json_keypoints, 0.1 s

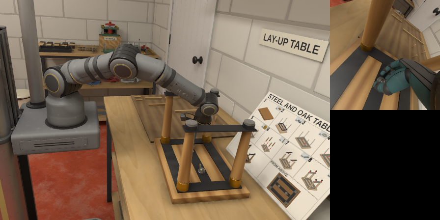R 520 -136 49, -19 -22 -95, 30 91 -28, 24, tips 21 22 103, 20 59 106, 1 58 104. Base. Camera 138 -910 571, 29 87 -40, 96 -28 9
{"arm": {"points": [543.8, -108.8, 163.4, 513.9, -155.7, 54.9, 527.1, -115.9, 42.8], "thumb": [21.4, 22.2, 103.2], "index": [20.2, 59.2, 105.5], "middle": [1.1, 57.6, 103.8]}, "base": [0.0, 0.0, 0.000]}

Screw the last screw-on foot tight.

{"arm": {"points": [536.9, -103.8, 189.2, 518.1, -152.3, 79.6, 522.6, -118.1, 69.6], "thumb": [31.3, 26.4, 101.0], "index": [20.2, 59.3, 105.5], "middle": [0.6, 53.8, 102.6]}, "base": [0.0, 0.2, 0.000]}
